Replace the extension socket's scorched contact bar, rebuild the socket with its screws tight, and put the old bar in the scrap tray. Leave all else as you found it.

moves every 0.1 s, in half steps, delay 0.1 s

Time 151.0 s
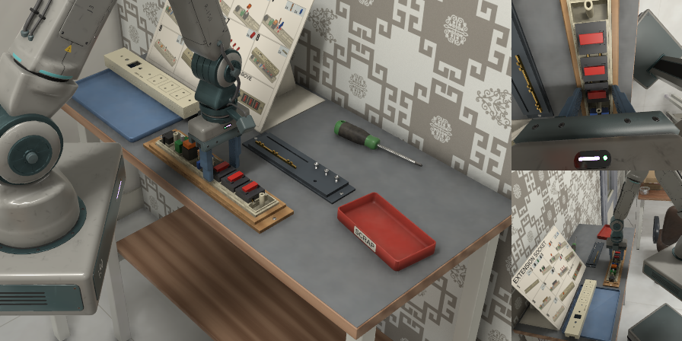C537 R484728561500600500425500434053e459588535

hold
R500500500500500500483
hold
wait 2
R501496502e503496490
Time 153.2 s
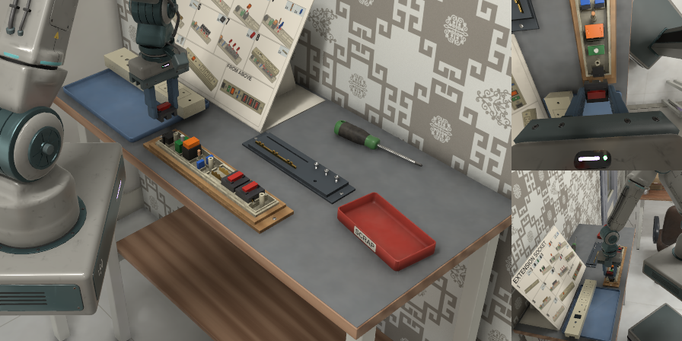C537 R450717601500600500425500434039e435587552

R429498582
R429500582
R429502582
R433520575e476540549
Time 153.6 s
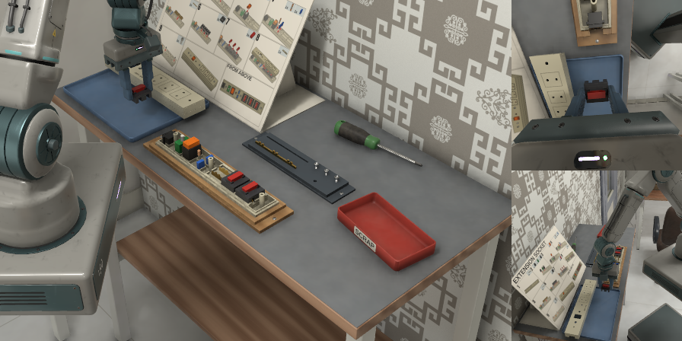C537 R435717619500600500425500434039e428593562

R445546564
R462560544
R482558523
R495544506
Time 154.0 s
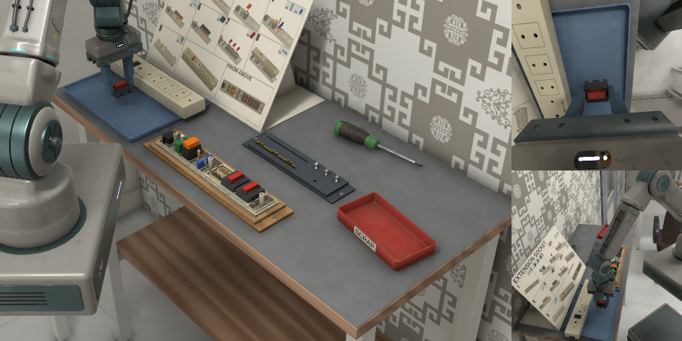C537 R425727631500600500425500434039e425603572

R500526500
R502512499
R500508497
R502506499
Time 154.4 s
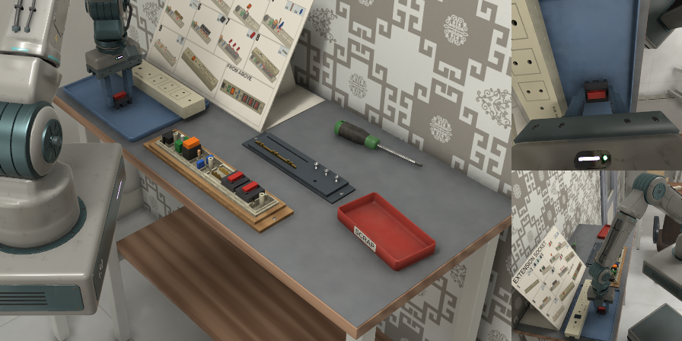C537 R425732632500600500425500434039e425605574

hold
R500502500
hold
hold
R500500500
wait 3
R500500500500500500514
hold
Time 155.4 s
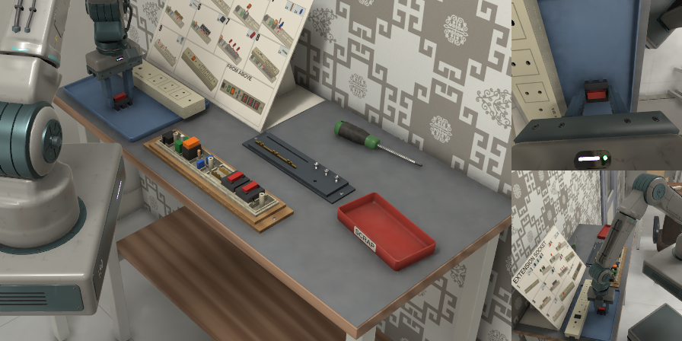C537 R425732631500600500425500434039e425605574

hold
hold
R500496500
R500486500
R502468496
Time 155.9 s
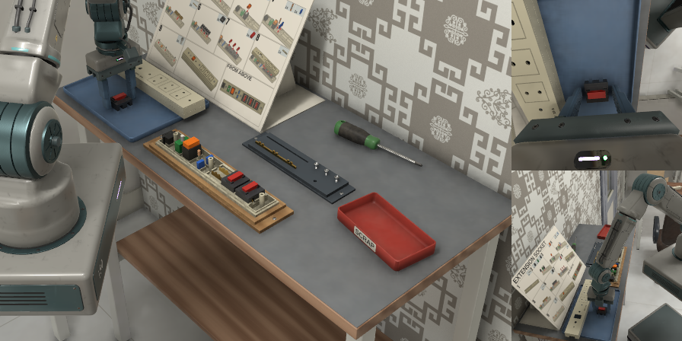C537 R425732632500600500425500434053e425605574

R509446489
R522436472
R543446447
R562466429
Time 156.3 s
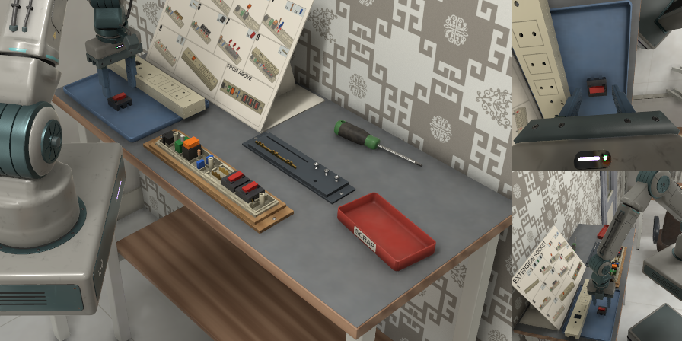C537 R428721628500600501425501434053e426596565

R573484419
R575496415
R575500412
R576500414
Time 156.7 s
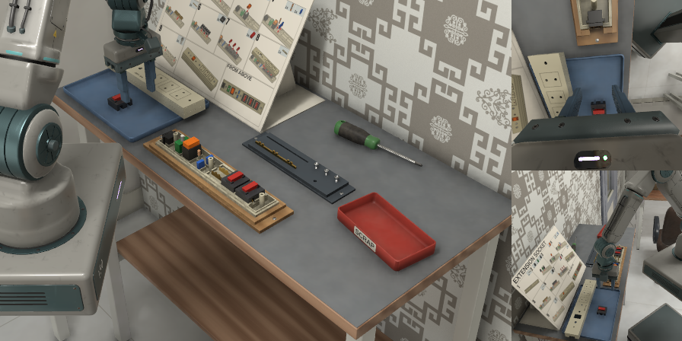C537 R443718610500600501425500434053e434589555

R575500415
R575502415
R575500415
R575500412e543488450
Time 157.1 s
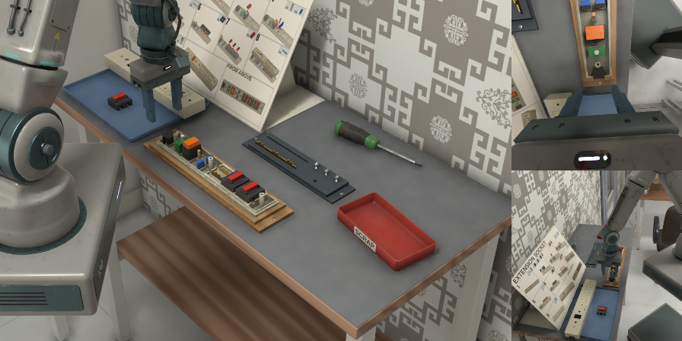C537 R458718592500600501425500434053e441585545

R575500412
R576500414
R576500417
R573500416
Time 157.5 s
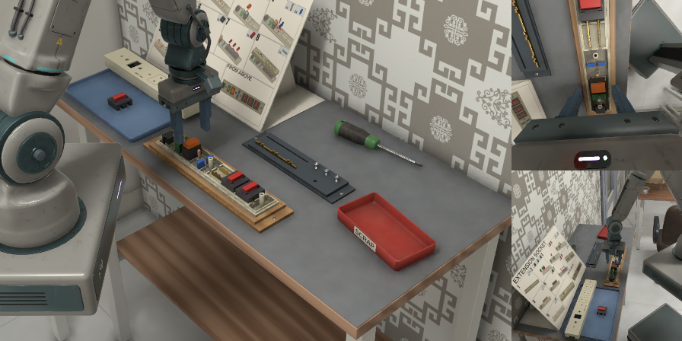C537 R472718576500600501425500434053e447583537

R574502414
R568504420
R554512437
R537516459
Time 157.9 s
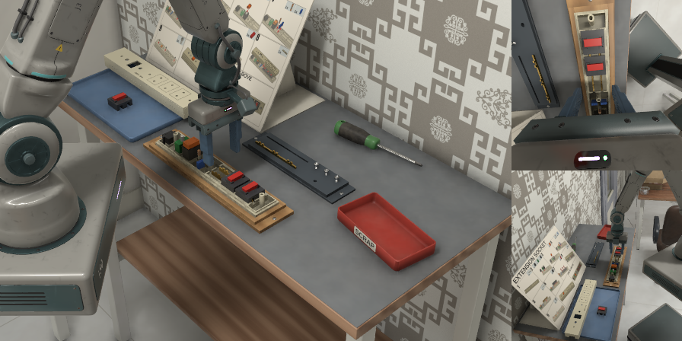C537 R488719556500600501425500434053e456583525

R519516482
R505512494
hold
hold
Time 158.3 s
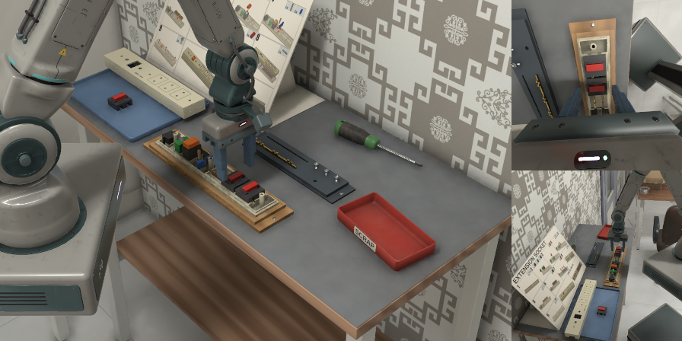C537 R491721552500600500425500434053e459585525

hold
R500514503
R500528503
R501532502
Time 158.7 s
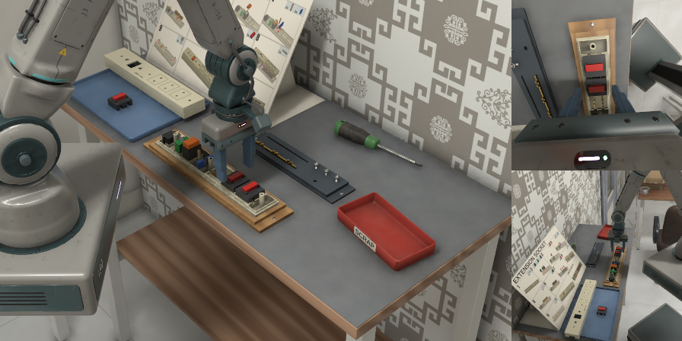C537 R491724553500600500425500434053e461586527

R500524500
R499512498
hold
R500500500
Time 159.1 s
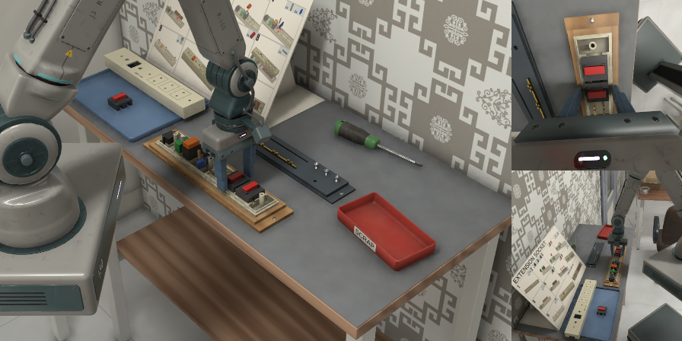C537 R491728553500600500425500434053e463588528

R500500500
R500500500500500500483
hold
hold
hold
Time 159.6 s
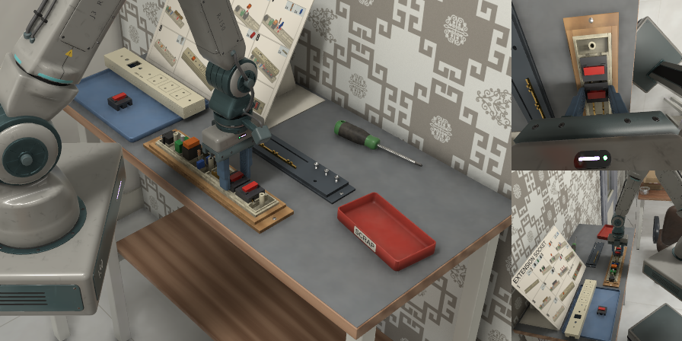C537 R491728553500600500425500434039e463588529

hold
R500492500
R500484500
R500478500
R498476501
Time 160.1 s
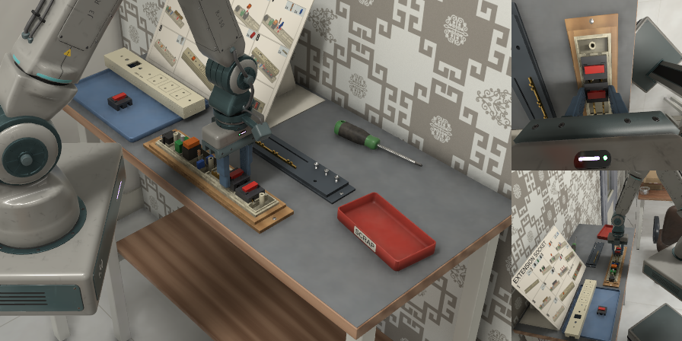C537 R491726553500600500425500434039e462587528

R491466511
R477458526
R456466548
R438480568e464490525
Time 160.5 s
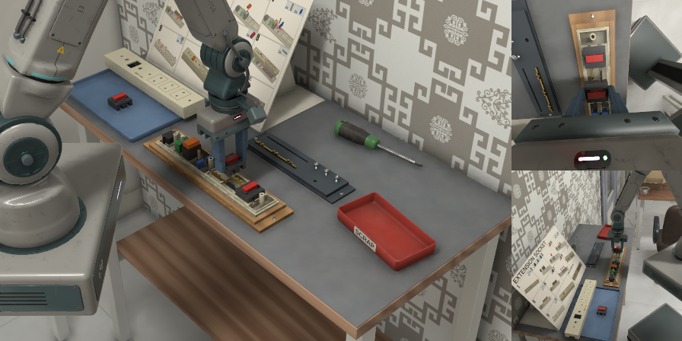C537 R486718558500600500425500434039e454583527

R429494580
R430498581
R429500580
R430500581
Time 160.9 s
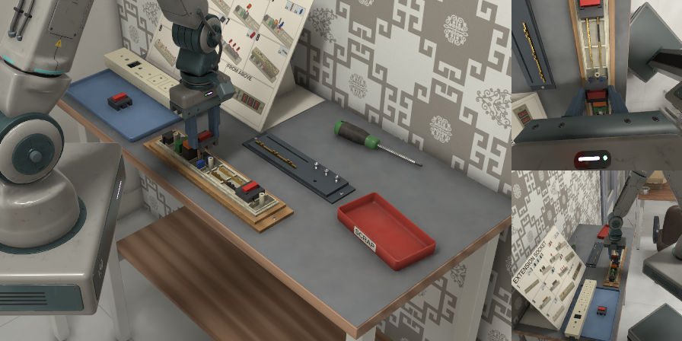C537 R472717575500600500425500434039e447583536

R430500581
R430500581
R429498580
R429498580
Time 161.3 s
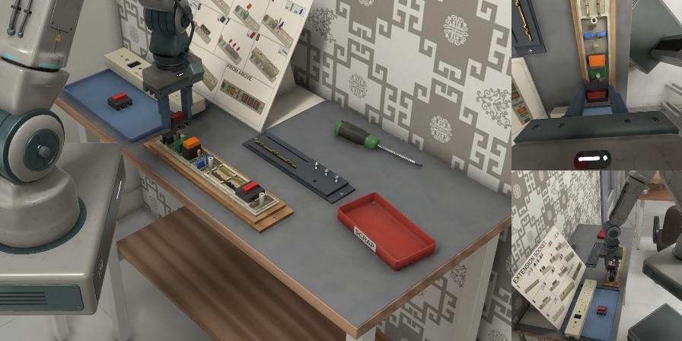C537 R458717593500600500425500434039e440585546

R429498580
R430500581
R430504581
R431510579
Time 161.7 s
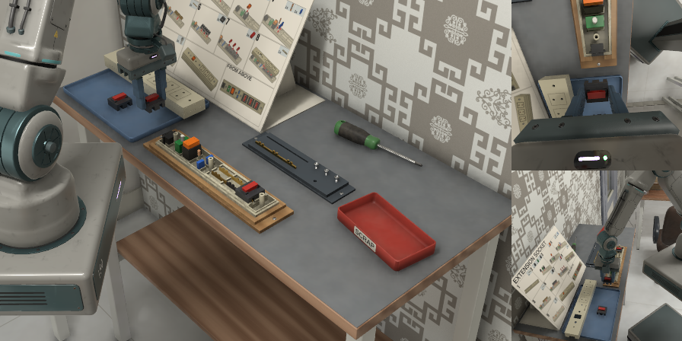C537 R443717610500600500425500434039e433589556

R440532567
R454554552
R475562530e497546548
R490552514
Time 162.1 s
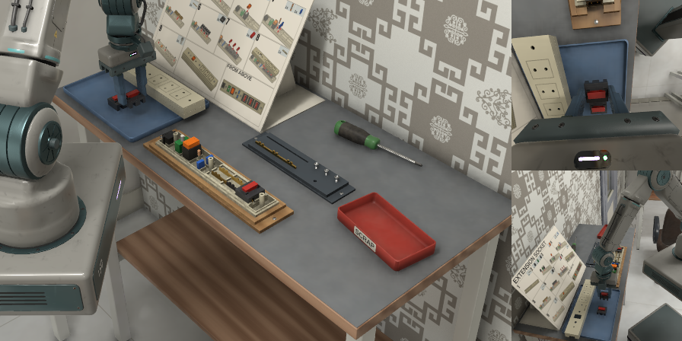C537 R434725621500600500425500434039e429596565

R500532503
R500518500
R499510498
R502508499
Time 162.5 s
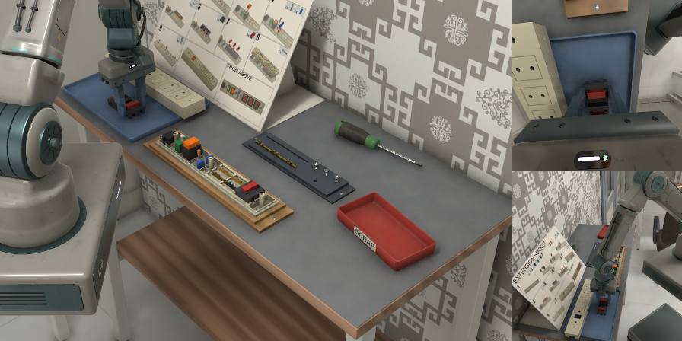C537 R433732622500600500425500434039e430601570

R502504499
hold
hold
R500500500
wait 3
R500500500500500500514
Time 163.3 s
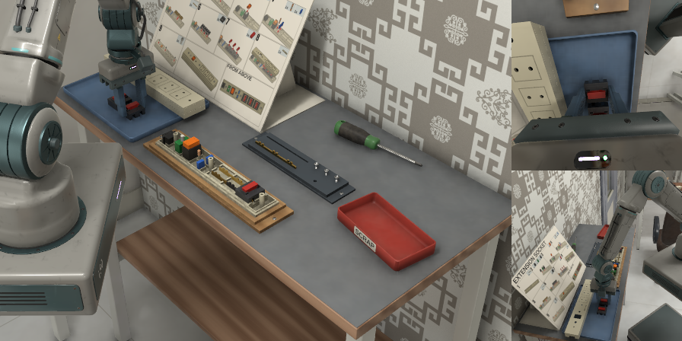C537 R433732622500600500425500434039e430601570

hold
hold
hold
R502496499
R500486497
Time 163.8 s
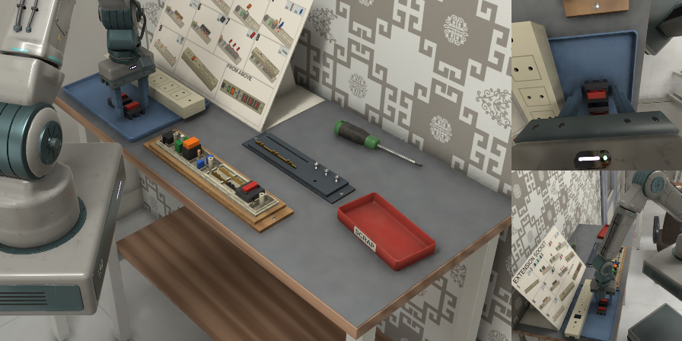C537 R433732622500600500425500434053e430601570

R502470496
R507448490
R521438475
R543446450
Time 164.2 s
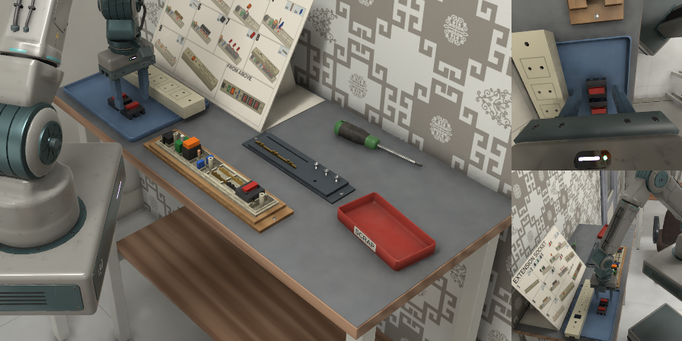C537 R434724621500600500425500434053e429597566

R561464430
R573484419
R573496416
R574502414
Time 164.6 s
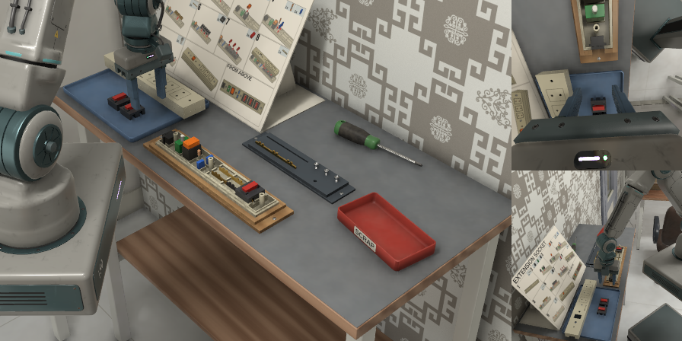C537 R449718604500600501425500434053e436588552

R573500416
R575500415
R573500416
R573500416
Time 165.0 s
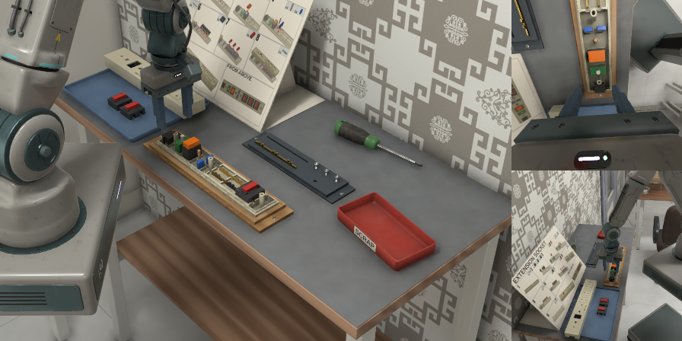C537 R464718586500600501425500434053e443584542

R573500416e540492449
R575500415
R575500415
R573500416
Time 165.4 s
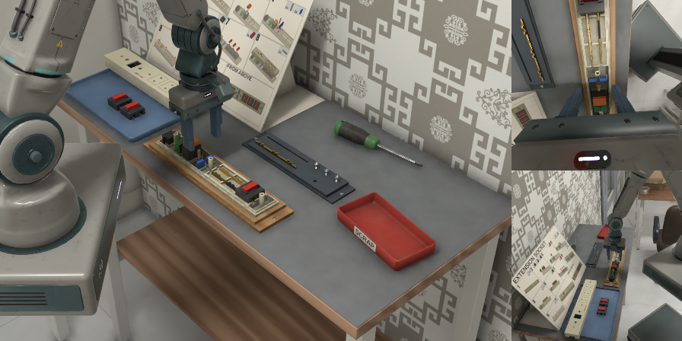C537 R477718570500600501425500434053e449583534

R573500416
R573502416
R568504423
R552512439
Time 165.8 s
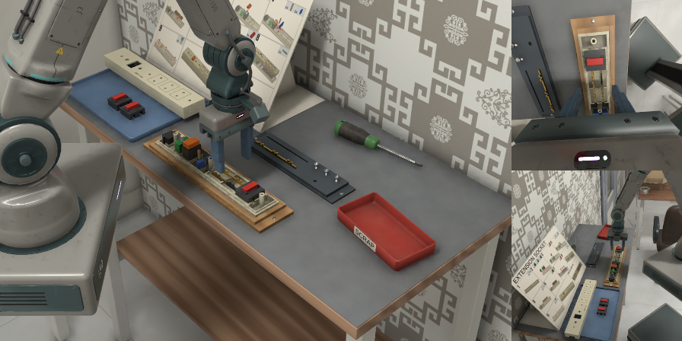C537 R492718552500600500425500434053e456583524

R535516460
R519516482
R507510495
R500504500
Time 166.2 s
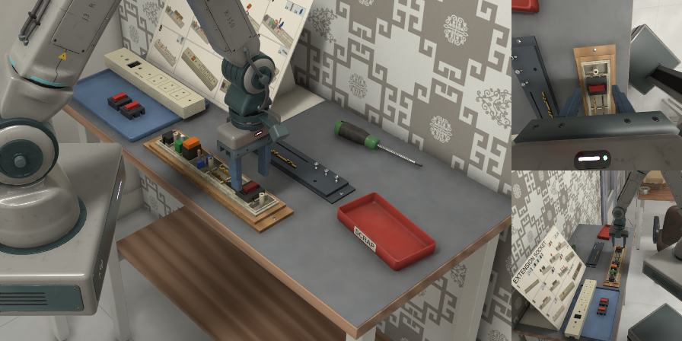C537 R498721545500600500425500434053e462585520

hold
hold
R500516500
R498530501
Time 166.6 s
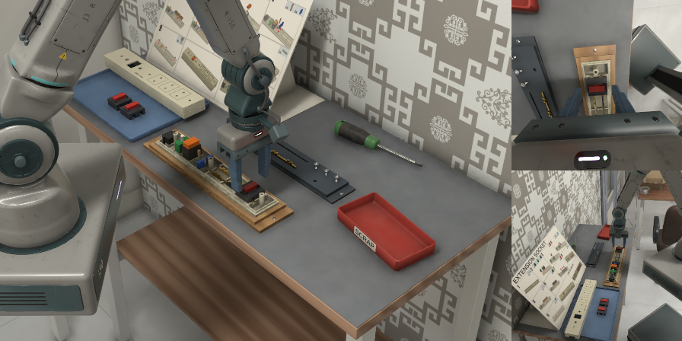C537 R498722545500600500425500434053e462585520

R498532501
R500524500
R499514498
hold
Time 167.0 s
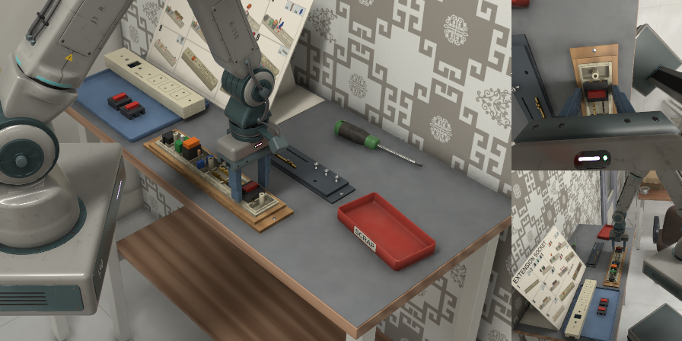C537 R498728545500600500425500434053e466589523

hold
hold
R500498500500500500483
hold
R500500500
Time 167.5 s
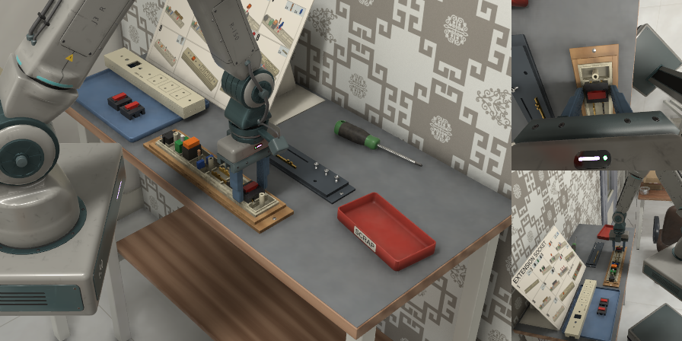C537 R498728545500600500425500434039e466589523

hold
R500496500
R500488500
R500480500
R500478500
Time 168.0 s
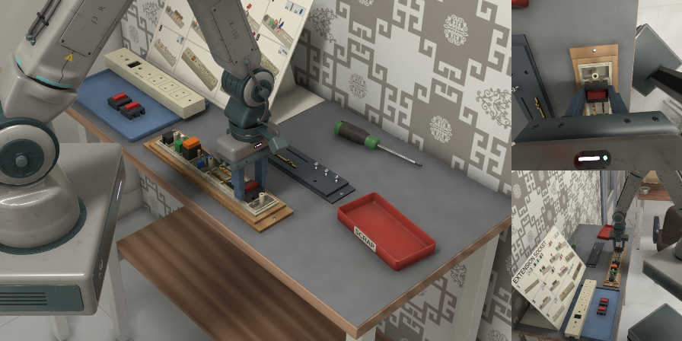C537 R498727545500600500425500434039e466588523

R495472506
R486462518
R468460538e463476499
R448472559
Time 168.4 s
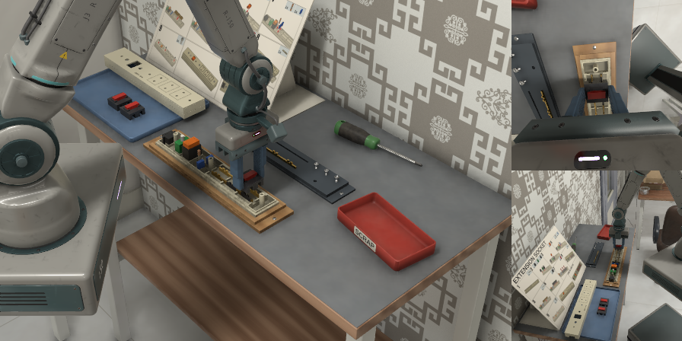C537 R496720547500600500425500434039e459583521

R436488572
R431496579
R429500580
R431500579
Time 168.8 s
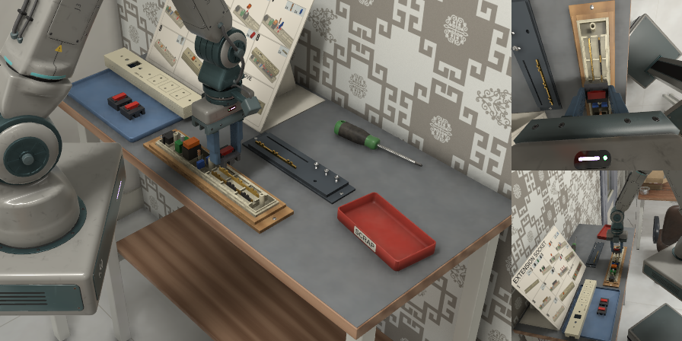C537 R483717563500600500425500434039e451582530

R431500579
R430500581
R430500581
R431500579
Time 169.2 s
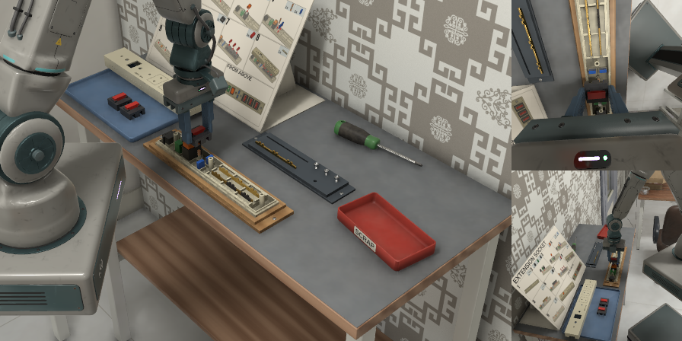C537 R471717578500600500425500434039e446583537

R431498579
R431498579
R431502579
R432504580
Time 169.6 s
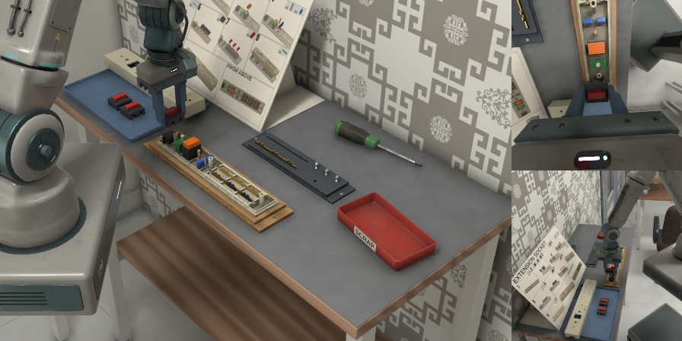C537 R455717597500600500425500434039e438586549

R438520571
R448546559
R466562539
R485558520
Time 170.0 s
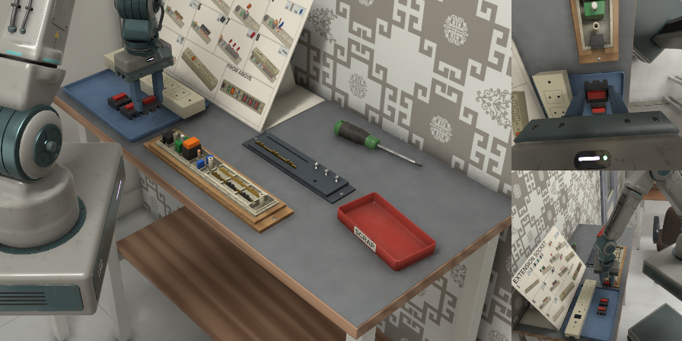C537 R443724611500600500425500434039e433594561

R496540505
R500524500
R500512500
R500508500
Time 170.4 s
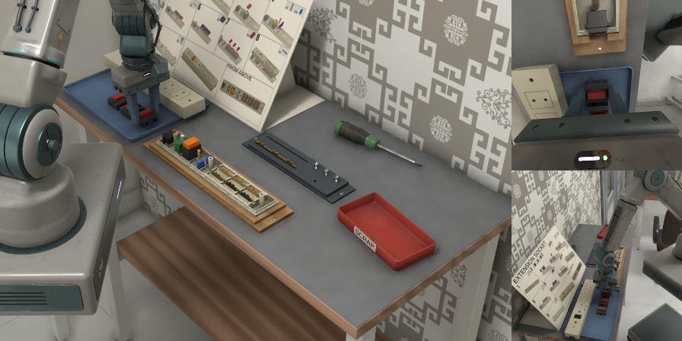C537 R442731613500600500425500434039e434598565

R499506498
hold
hold
R500500500
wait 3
R500500500500500500514
hold
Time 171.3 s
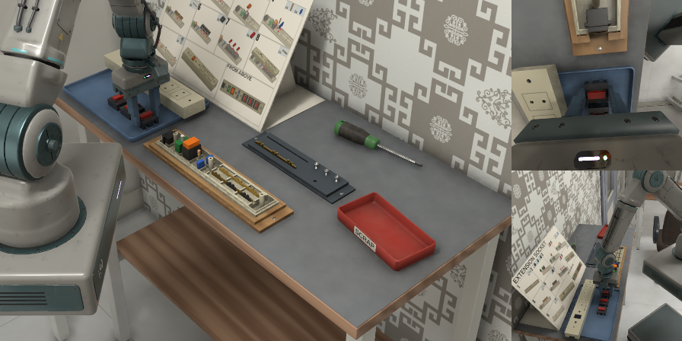C537 R442732613500600500425500434039e434598566

hold
hold
R500496500
R499486498
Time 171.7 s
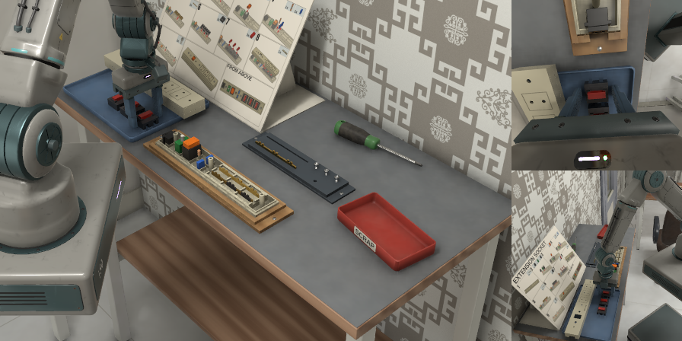C537 R442732613500600500425500434053e434598566

R499480498
R500478497
R502482499
R500490500
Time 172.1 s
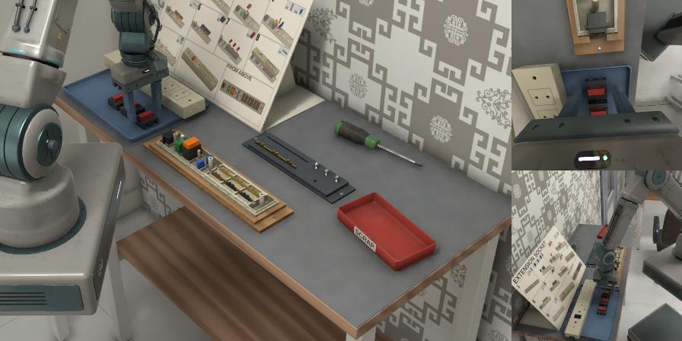C537 R442728613500600500425500434053e433595563

hold
hold
hold
R500492500500502500470
R503482498
